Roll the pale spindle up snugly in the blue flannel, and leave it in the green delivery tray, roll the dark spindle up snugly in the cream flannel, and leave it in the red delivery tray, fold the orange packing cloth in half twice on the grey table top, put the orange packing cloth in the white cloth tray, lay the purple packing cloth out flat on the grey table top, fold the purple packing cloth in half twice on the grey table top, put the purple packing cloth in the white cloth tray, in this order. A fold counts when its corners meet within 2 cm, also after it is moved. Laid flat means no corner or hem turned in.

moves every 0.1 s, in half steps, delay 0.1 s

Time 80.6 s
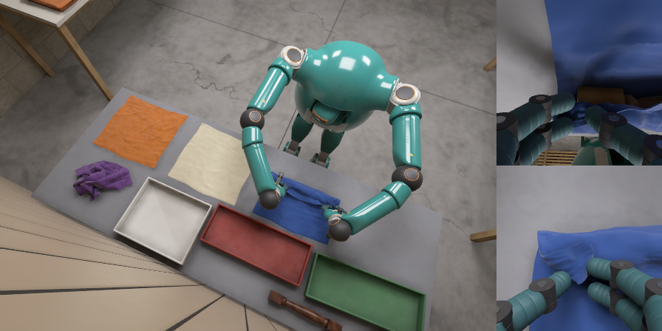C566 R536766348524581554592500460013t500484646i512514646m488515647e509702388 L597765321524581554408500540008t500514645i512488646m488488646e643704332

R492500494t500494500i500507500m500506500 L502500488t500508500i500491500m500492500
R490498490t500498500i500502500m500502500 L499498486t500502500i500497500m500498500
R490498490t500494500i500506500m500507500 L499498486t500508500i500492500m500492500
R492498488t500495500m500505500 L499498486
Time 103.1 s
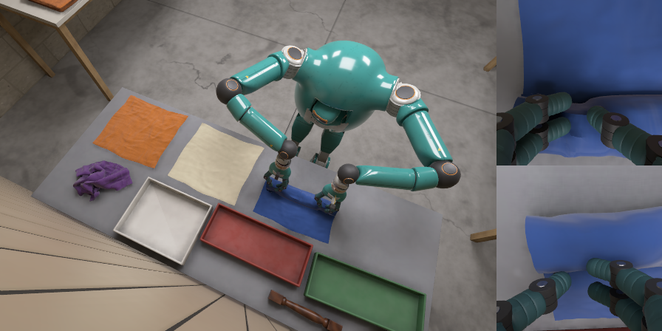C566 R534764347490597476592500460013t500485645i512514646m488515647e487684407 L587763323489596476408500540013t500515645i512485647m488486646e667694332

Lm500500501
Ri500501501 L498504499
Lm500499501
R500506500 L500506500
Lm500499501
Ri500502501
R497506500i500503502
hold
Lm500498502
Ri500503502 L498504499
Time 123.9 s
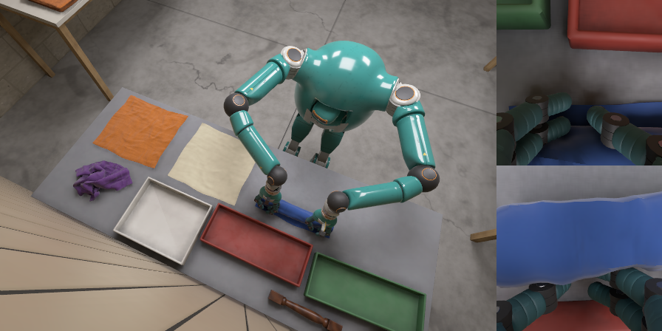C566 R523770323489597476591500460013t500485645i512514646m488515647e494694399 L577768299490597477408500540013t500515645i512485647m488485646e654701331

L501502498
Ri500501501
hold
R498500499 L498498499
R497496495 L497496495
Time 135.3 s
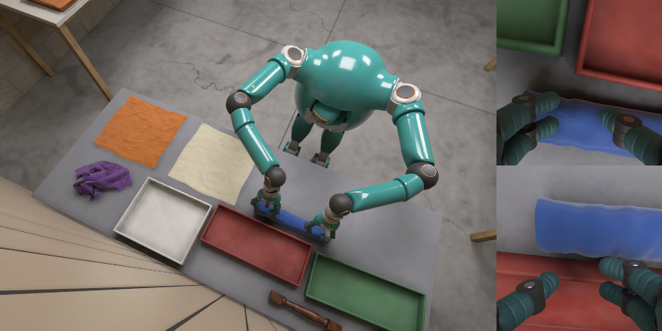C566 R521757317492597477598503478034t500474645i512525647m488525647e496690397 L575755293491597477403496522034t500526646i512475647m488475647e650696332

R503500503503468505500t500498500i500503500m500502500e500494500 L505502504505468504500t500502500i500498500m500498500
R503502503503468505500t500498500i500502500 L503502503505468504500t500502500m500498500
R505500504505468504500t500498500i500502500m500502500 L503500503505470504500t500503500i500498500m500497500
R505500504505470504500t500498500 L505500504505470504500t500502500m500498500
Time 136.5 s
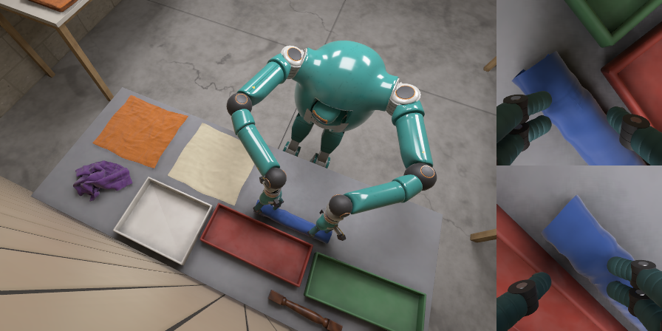C566 R524758319496599483587512548047t500467646i512532647m488531647e497691397 L578756296496599484412489453047t500532646i512469647m488468647e650698331

R504500501505470504500t500498500i500502500m500502500 L503502503505468504500t500503500i500498500m500498500
R503502503505470504500t500498500i500502500 L505502504505470504500t500502500m500498500
R503500503505470504500t500497500i500503500m500502500 L505500504505470504500t500502500i500498500m500497500
R505502504505468504500 L505502504505468504500
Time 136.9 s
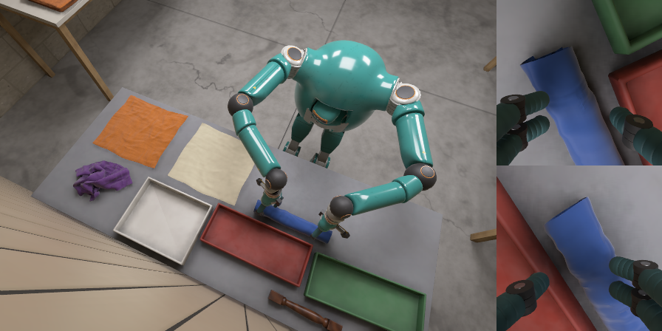C566 R525758320497599486574512567051t500465645i512533647m488533647e498691396 L578757296497599486426488434051t500535646i512467647m488467647e650698331

R505502504505468504500t500498500i500503500m500503500 L504502501505468504500t500502500i500497500m500497500
R505500504505468504500i500502500 L504502501505470504500t500502500m500498500
R505500504503470505500t500498500i500502500m500502500 L505500504505470504500t500503500i500498500m500498500
R503502503503474505500 L505500504505472504500t500502500
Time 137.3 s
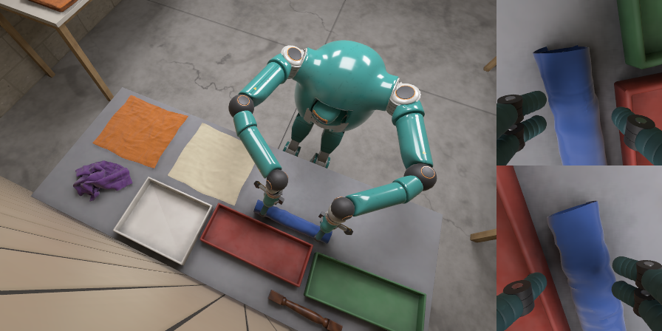C566 R526758321497599489555511583055t500463645i512536647m488536647e498691395 L579757297497599489444489418055t500537645i512464647m488464647e650699331

R503502503505476504500t500498500m500502500 L503502503505476504500i500498500
R504500501503482503500i500501500 L502502501503482503500m500499500
R503500500502488501500m500501500 L502500501502488501500i500499500
L502500501500494500500
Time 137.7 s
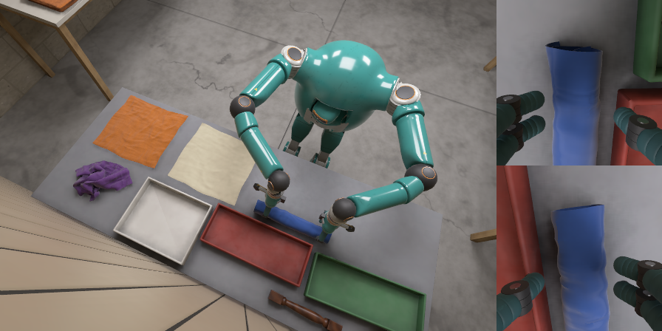C566 R527758321496599490541510591058t500462645i512537647m488537647e499692394 L580757298496600491458490410058t500538645i512463647m488463647e651699331

R499500502500498500500
hold
hold
R501504498i500501500 L500502500t500501500m500499500
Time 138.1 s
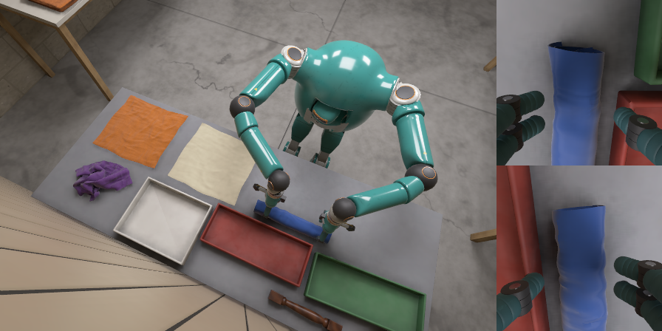C566 R527758321496599490539510591058t500461645i512537647m488537647e499692394 L580757298496600491460490409058t500538645i512463647m488463647e651699331

R500508497t500499500m500501500 L498506499t500502500i500499500
R500514497e504502495 L498512499
R500518497t500498500i500502500m500502500e504502495 L498518499t500502500i500498500m500498500
R500520497 L500522500
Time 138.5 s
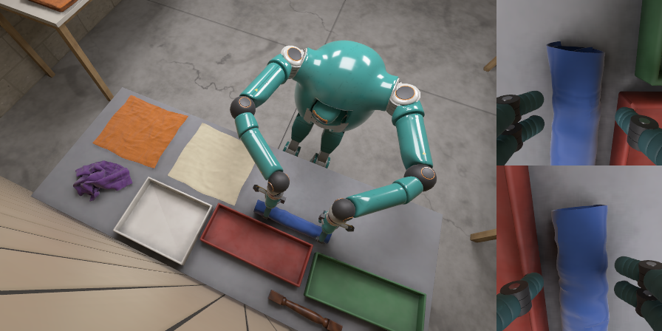C566 R527760321496599491540510591059t500461645i512538647m488538647e500692394 L580759297496600491460490409060t500539645i512462647m488462647e651700331

R500520497i500502500m500502500 L500522500499500502500i500498500m500498500
R500524497t500499500 L500524500t500501500
R500524500 L500524500
R500522500 L498520499
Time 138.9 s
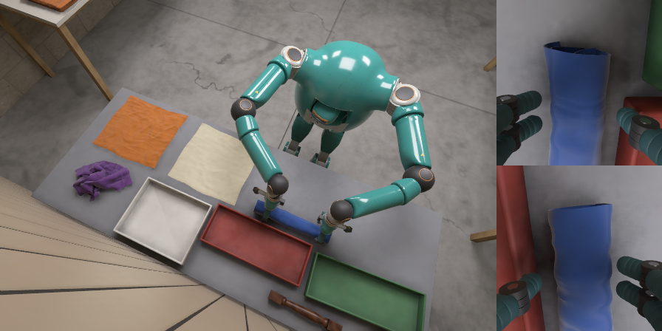C566 R527765320496599491539510591063t500460645i512539647m488539647e500694393 L580763297496599490460489409063t500541645i512461647m488461647e651702331

R500518500 L500518500
R500514500 L500514500
R500510500 L500510500
L500504500
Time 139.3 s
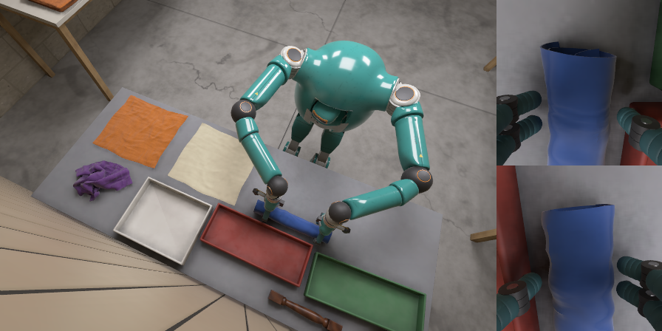C566 R527769320496599491539510591063t500459645i512540647m488540647e500697393 L580768297496599490460489409063t500541645i512460647m488460647e651705331

R500502500
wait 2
L500502500
R500502500
R500504500500502500500 L500504500
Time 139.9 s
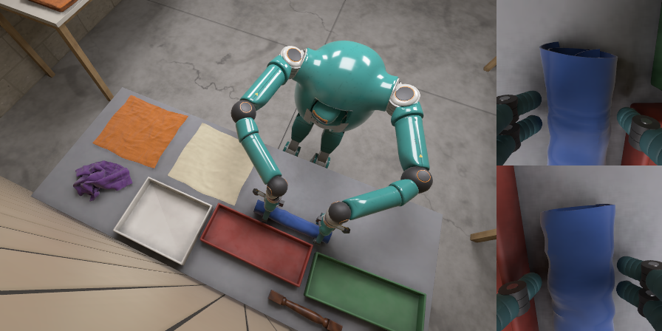C566 R527769320496599490539510591063t500459645i512540647m488540647e501697393 L580768297496599490460489409063t500541645i512460647m488460647e651705331

R500506500 L500504500
R500506500 L500506500
R500508500 L498508499
R500508500 L500508500
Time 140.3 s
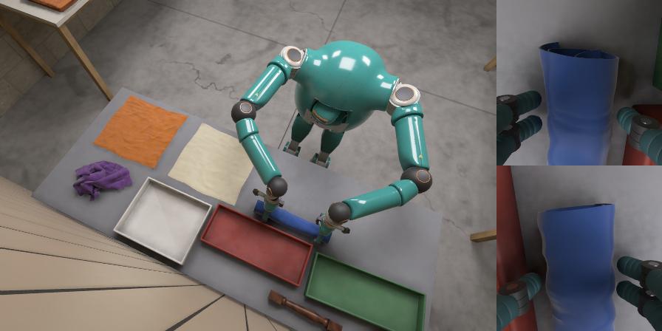C566 R527770320496599491540510591063t500459645i512540647m488540647e501698393 L580769297496599490460489409063t500541645i512460647m488460647e651705331

R498506499 L500508500
R498504499 L500506500
R500504500 L500504500
L500502500
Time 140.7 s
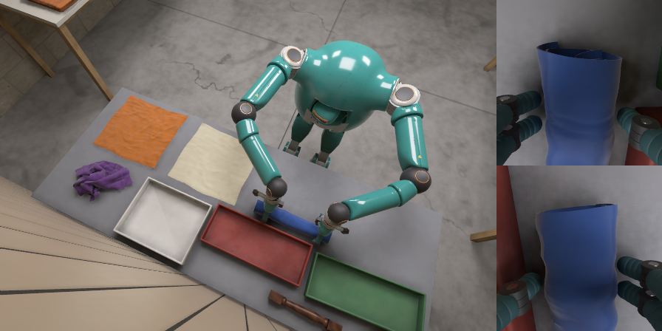C566 R526772320496599491540510591063t500459645i512540647m488540647e501699393 L580771297496599490460489409063t500541645i512460647m488460647e651706332

L500502500
hold
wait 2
Rt500508500i500492500m500492500 Lt500492500i500508500m500508500
Rt500512500i500488500m500488500 Lt500488500i500512500m500512500
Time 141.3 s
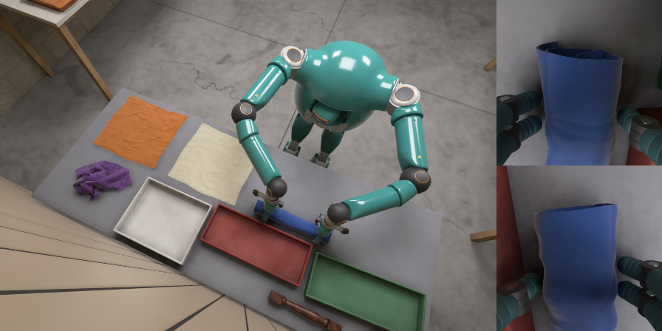C566 R527772320496599491540510591063t500459645i512539647m488540647e501699393 L580771297496599490460489409063t500541645i512460647m488461647e651706332

Rt500512500i500488500m500488500 Lt500488500i500512500m500512500
Rt500512500i500488500m500488500 Lt500488500i500512500m500512500
Rt500504499i500497499m500496499 Lt500495499i500504499m500504499
Rt500510497i500492498m500492498 Lt500489497i500509498m500509498
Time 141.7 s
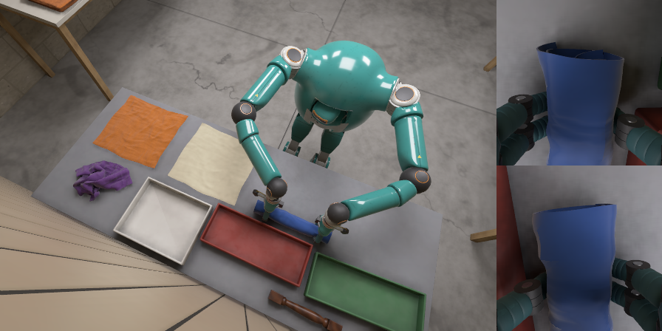C566 R527772320496599491540510591038t500472646i512527647m488527647e501699393 L580771297496599490460489409038t500528646i512473647m488473647e651706332

Rt500517494i500487496m500487496 Lt500482494i500514496m500513496
Rt500517495i500486497m500486497
hold
hold
R500496500 L500496500
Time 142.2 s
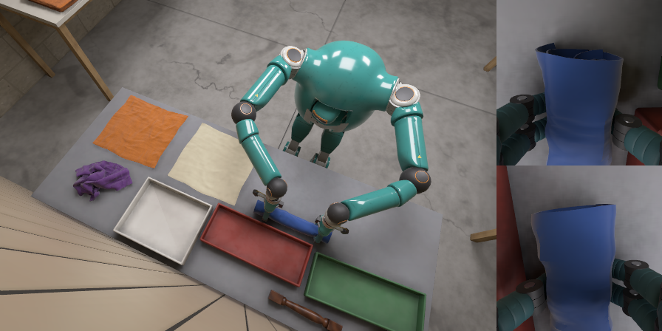C566 R527772320496599491540510591034t500474645i512526646m488525647e501699393 L580771297496599490460489409034t500525645i512474647m488475646e651706332

R500490500m500487496 L502490501
R500482500 L502482501e501484498
R502478501 L502476501
R500472503 L502472501
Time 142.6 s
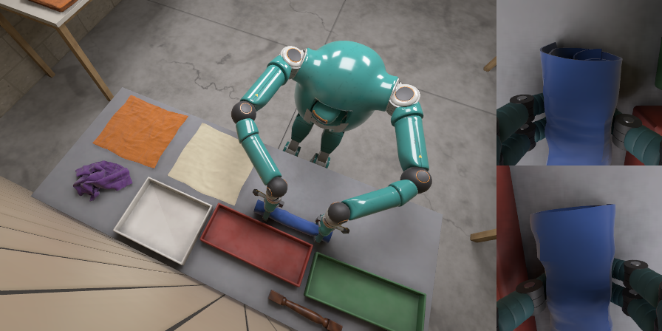C566 R527771320496599491540510591034t500474645i512525647m488525647e501698393 L580770297496599490460489409034t500525645i512474647m488475646e651705331

R500468503 L502470501
R499466502 L500466500
R500468500 L500466500
R500468500e502478501 L500468500
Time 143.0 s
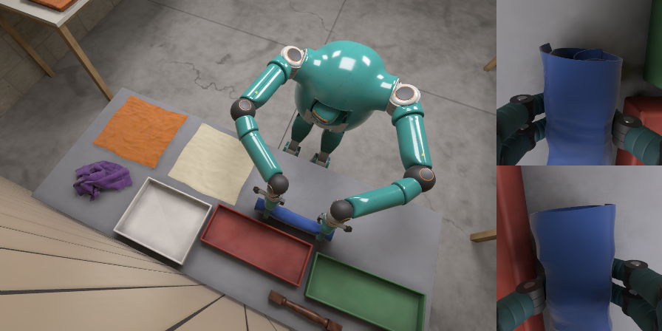C566 R527764321496599490540510591034t500474645i512525647m488525647e500695394 L580763298495599490460489409034t500525645i512474647m488475646e652701331

R500468500e502476501 L500470500
R500468500 L501468498
R500470500 L500470500
R498470499 L500470497
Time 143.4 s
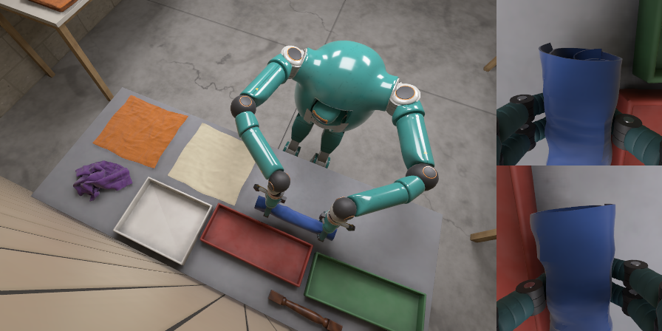C566 R527758321496599490540510591034t500474645i512525647m488525647e500690394 L580757298496599490460489409034t500525645i512474647m488475646e652698331

R498474499 L500474497
R500482500 L500480497
R500486500 L501488498
L500494500
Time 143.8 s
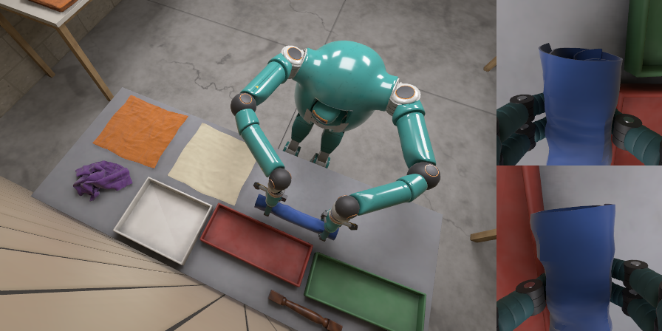C566 R527752320496599490540510591034t500474645i512525647m488525647e500688394 L580750297495599490460489409034t500525645i512474647m488475646e651695331

L500498500500498500500
hold
L500500500
hold
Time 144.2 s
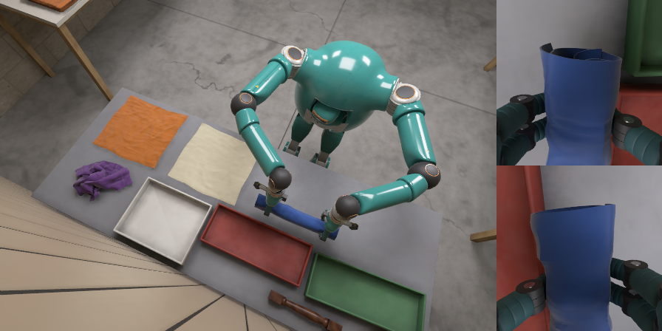C566 R527751320496599491540510591034t500474645i512525647m488525647e500688394 L580750297496599490460489409034t500525645i512474647m488475646e651695331

hold
B501502500
B502504500
B503505500
B503506501
B503507501
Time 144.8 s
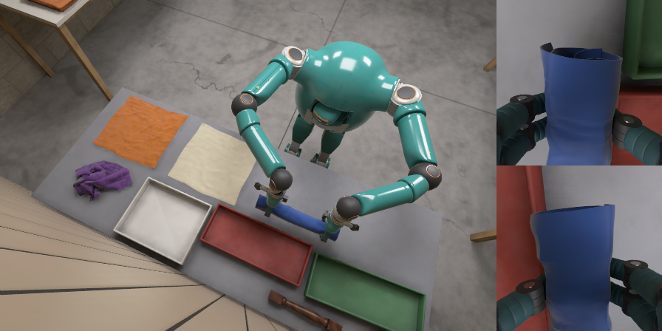C566 R527751319496599490540510591034t500474645i512525647m488525647e501688393 L580750296496599490460489409034t500525645i512474647m488475646e652695330

B504508501
B504508500
B504509501
B505510501
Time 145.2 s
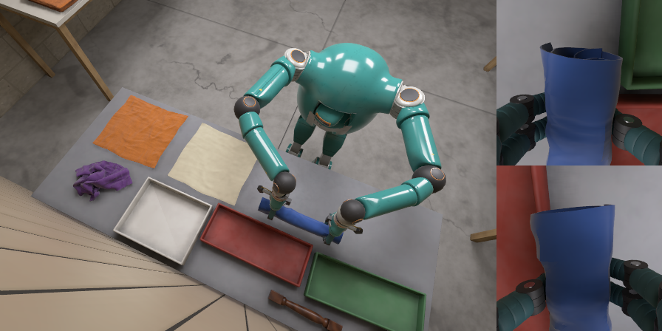C566 R530751316496599491540510591034t500474645i512525647m488525647e504688390 L583750293496599490460489409034t500525645i512474647m488475646e655695328

B505509501
B505509500
B504509500
B504508501
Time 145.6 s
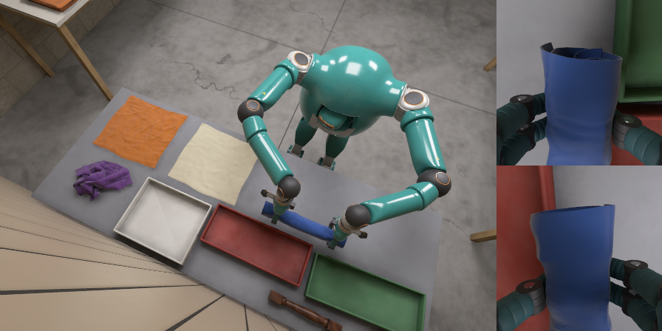C566 R534751312496599491540510591034t500474645i512525647m488525647e507688386 L587750290496599490461489409034t500525645i512474647m488475646e658695324

B503507501
B503506501
B503505500
B502504500
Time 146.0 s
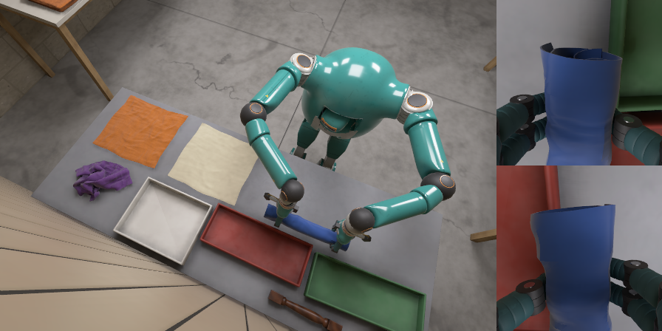C566 R536751310496599491540510591034t500474645i512525647m488525647e509688383 L589750287496599490461489409034t500525645i512474647m488475646e661695322

hold
hold
B501501500
B501502500
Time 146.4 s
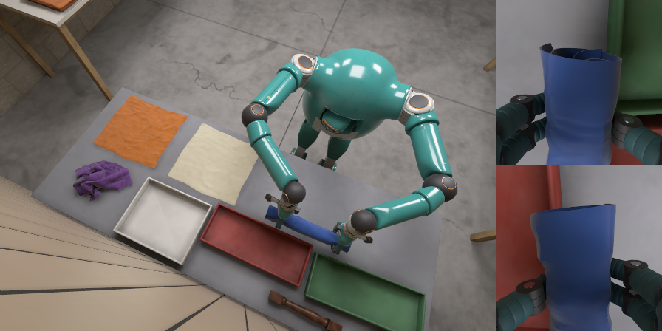C566 R537751309496599491540510591034t500474645i512525647m488525647e510688382 L590750286496599490461489409034t500525645i512474647m488475646e661695321

B502503500
B502505501
B503506501
B504507501
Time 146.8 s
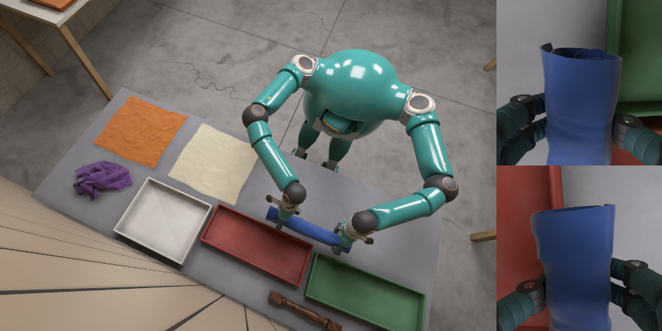C566 R538751308496599490540510591034t500474645i512525647m488525647e511688381 L591750285496599490461489409034t500525645i512474647m488475646e662695320

B504508500
B504509500
B504509501
B505509501
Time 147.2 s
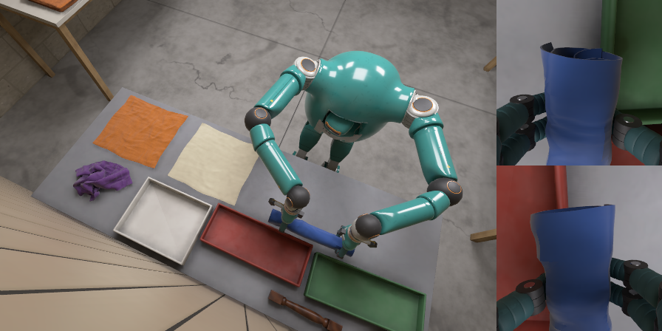C566 R540751305496599491540510591034t500474645i512525647m488525647e514688378 L593750282496599490461489409034t500525645i512474647m488475646e665695317

B505509501
B505509501
B504509501
B504508500
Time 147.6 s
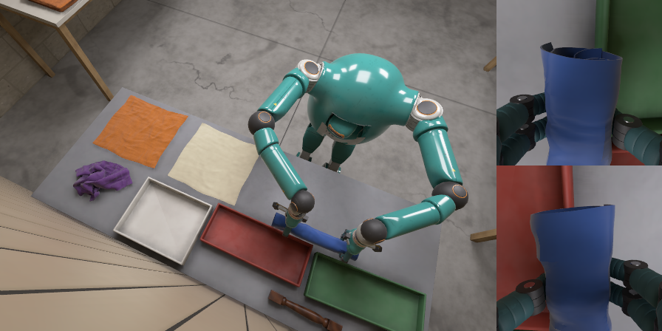C566 R544751301496599491539510591034t500474645i512525647m488525647e517688374 L597750278496599490461489408034t500525645i512474647m488475646e668695314

B503507500
B503506501
B502505501
B502503500
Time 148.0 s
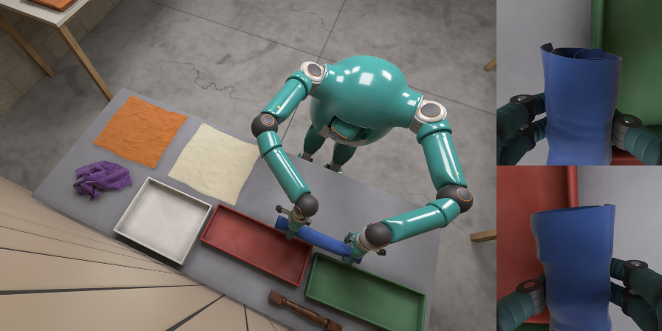C566 R546751298496599490539510591034t500474645i512525647m488525647e519688372 L600750276496599490462489408034t500525645i512474647m488475646e671695311

B501502500
hold
B500501500
B501502500
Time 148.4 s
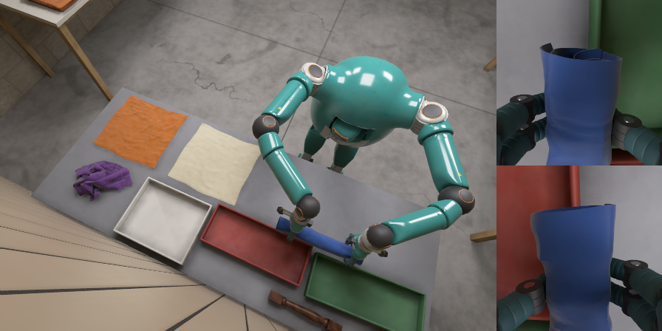C566 R547751297496599491539510591034t500474645i512525647m488525647e520688371 L601750275496599490462489408034t500525645i512474647m488475646e672695310

B502504500
B503505500
B503506501
B504507501
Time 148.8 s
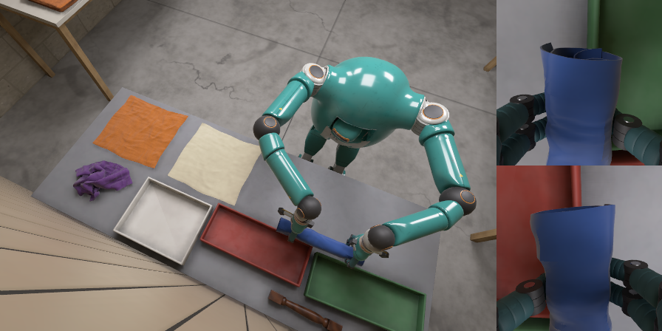C566 R548751296496599490539510591034t500474645i512525647m488525647e521688370 L602750274496599490462489408034t500525645i512474647m488475646e672695309

B504508501
B504509500
B504509500
B505509501
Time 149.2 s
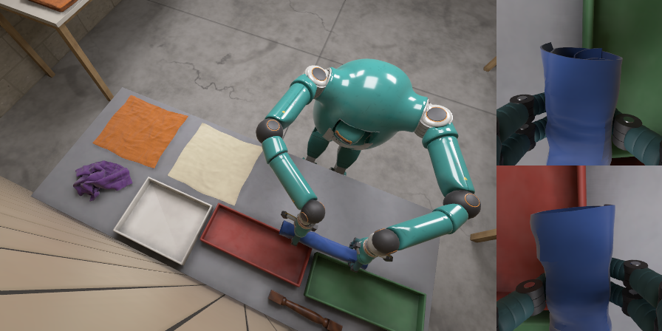C566 R551751294496599490539510592034t500474645i512525647m488525647e523688367 L604750271496599490462489408034t500525645i512474647m488475646e675695306

B505509501
B505509501
B504509501
B504508501
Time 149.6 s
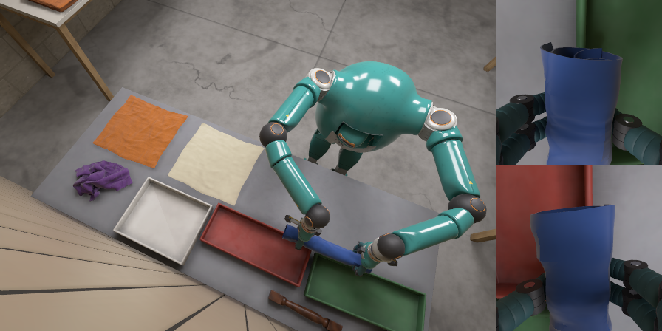C566 R554751290496599490539510592034t500474645i512525647m488525647e526688363 L607750268496599490462489408034t500525645i512474647m488475646e678695303

B503507500
B503506500
B502505500
B502503500
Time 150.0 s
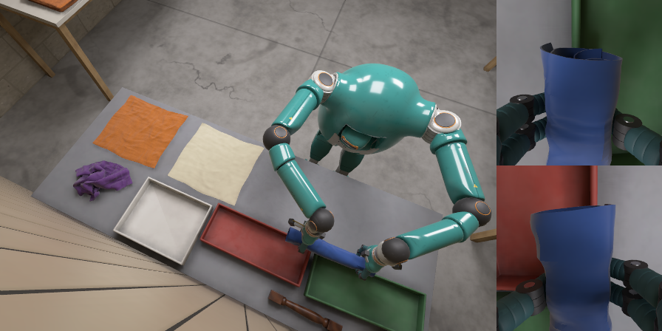C566 R557751287496599490539510592034t500474645i512525647m488525647e529688360 L610750265496599490462489408034t500525645i512474647m488475646e681695301

B501502500
hold
B500501500
B501502501
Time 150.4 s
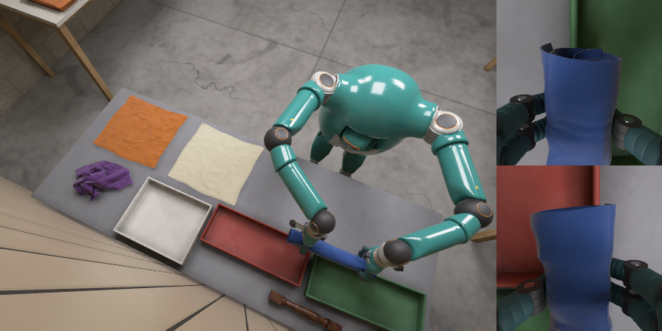C566 R557751286496599490539510592034t500474645i512525647m488525647e530688359 L611750264496599490462489408034t500525645i512474647m488475646e682695300

B502504501
B503505500
B503506500
B504507501
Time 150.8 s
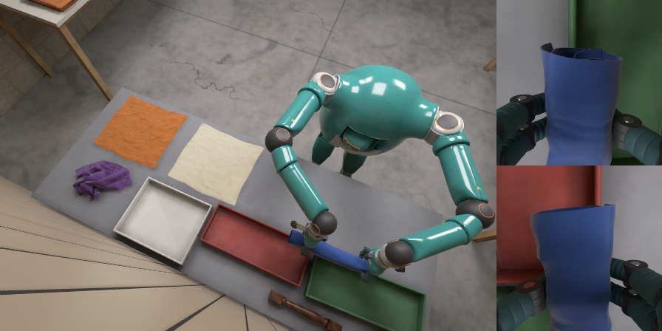C566 R559751285496599490538510592034t500474645i512525647m488525647e531688358 L612750263496599490462489408034t500525645i512474647m488475646e683695299

B504508501
B504509501
B504509500
B505509500
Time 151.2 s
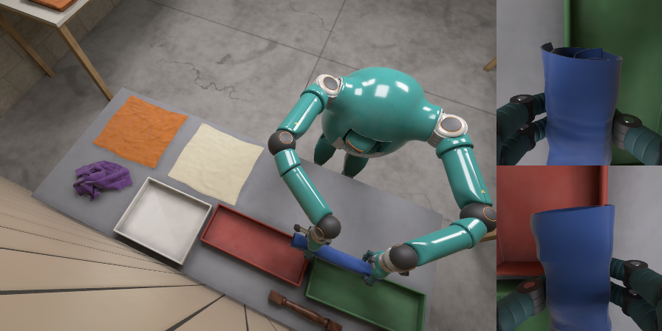C566 R561751282496599490538510592034t500474645i512525647m488525647e533688355 L615750260496599490462489408034t500525645i512474647m488475646e686695296

B505509501
B505509501
B504509501
B504508501
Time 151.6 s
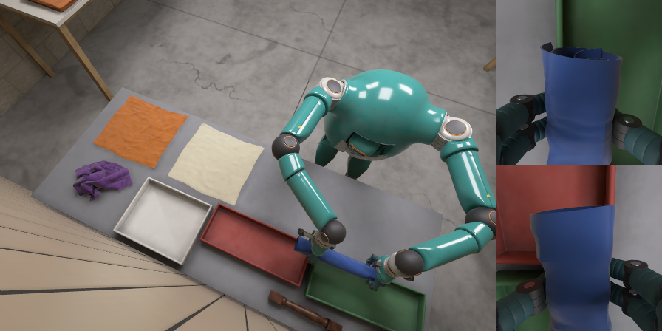C566 R565751278496599490538510592034t500474645i512525647m488525647e536688351 L618750256496599490463489408034t500525645i512474647m488475646e689695293

B503507501
B503506500
B502505500
B502503500
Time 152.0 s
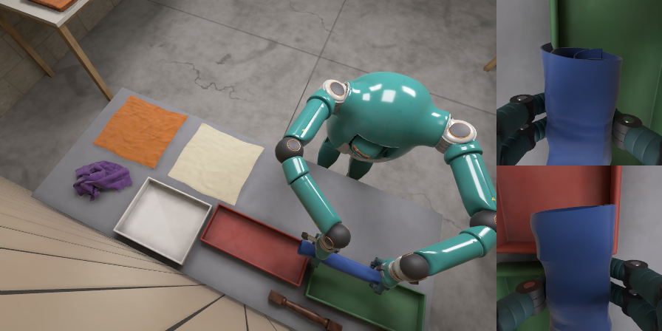C566 R567751276496599490538510592034t500474645i512525647m488525647e539688348 L621750254496599490463489408034t500525645i512474647m488475646e691695290

hold
hold
B500501500
B501503500
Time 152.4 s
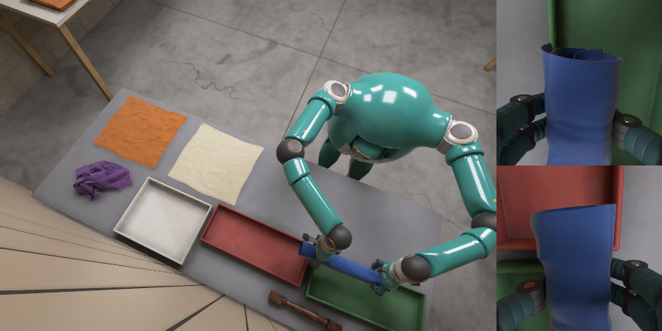C566 R568751275496599490538510592034t500474645i512525647m488525647e539688348 L621750253496599490463489408034t500525645i512474647m488475646e692695289

B502504500
B503505501
B503506501
B503507501
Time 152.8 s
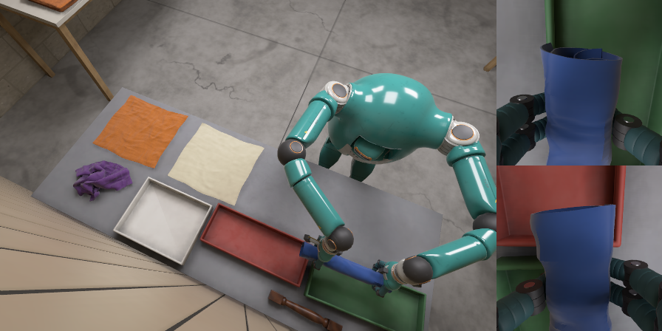C566 R569751273496599490538510592034t500474645i512525647m488525647e541688346 L623750252496599490463489408034t500525645i512474647m488475646e693695288

B504508500
B504509500
B505509501
B505509501
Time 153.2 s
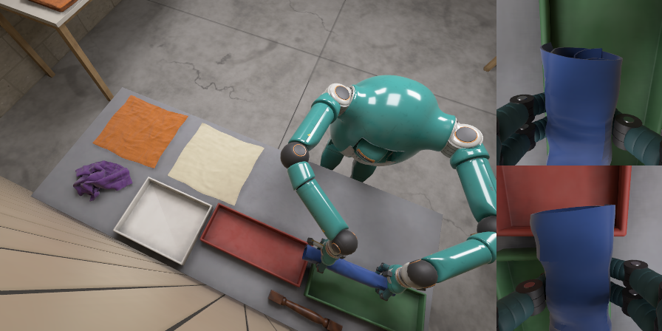C566 R572751271496599490538510592034t500474645i512525647m488525647e543688344 L625750249496599490463489408034t500525645i512474647m488475646e696695285

B505509501
B504509501
B504509501
B504508500
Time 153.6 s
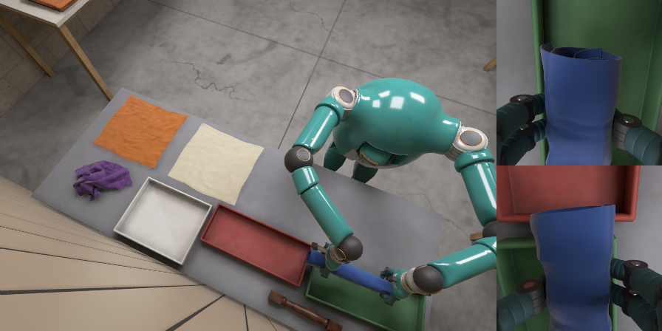C566 R575751267496599490537510592034t500474645i512525647m488525647e546688340 L628750246496599490463489408034t500525645i512474647m488475646e699695282

B504507500
B503506501
B502505501
B502504500
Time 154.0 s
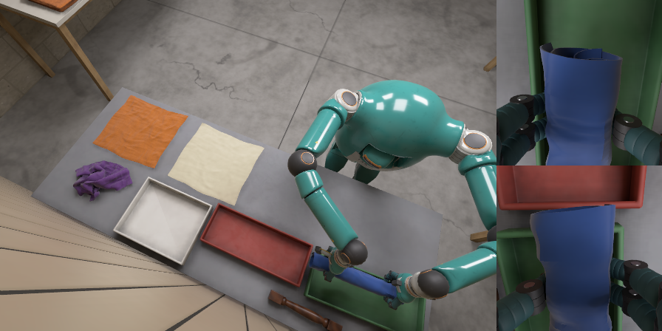C566 R578751264496599490537510592034t500474645i512525647m488525647e549688337 L631750243496599490463489408034t500525645i512474647m488475646e702695280

hold
hold
B500501500
B501502500
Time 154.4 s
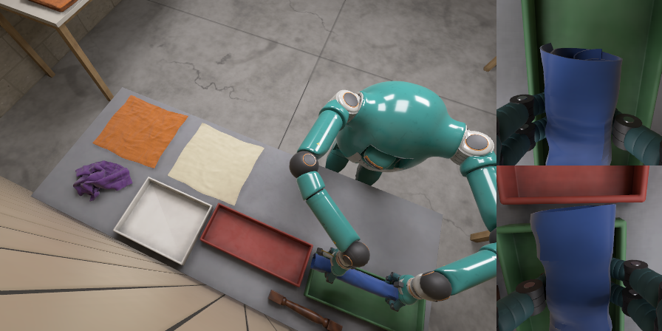C566 R578751263496599490537510592034t500474645i512525647m488525647e550688336 L632750242496599490463489408034t500525645i512474647m488475646e702695279

B502504501
B502505501
B503506500
B504507500
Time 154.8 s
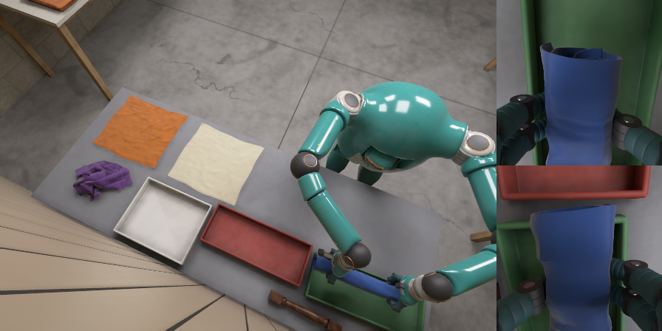C566 R580751262496599490537510592034t500474645i512525647m488525647e551688335 L634750241496599490464489407034t500525645i512474647m488475646e704695278

B504508501
B504508501
B504509501
B504509501
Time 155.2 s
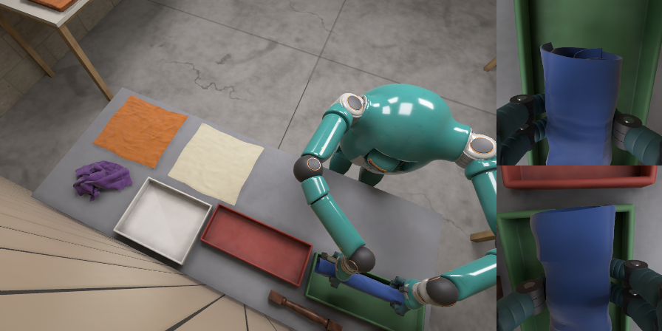C566 R582751259496599490537510592034t500474645i512525647m488525647e553688332 L636750238496599490464489407034t500525645i512474647m488475646e706695275

B505509500
B505509500
B504509501
B504508501
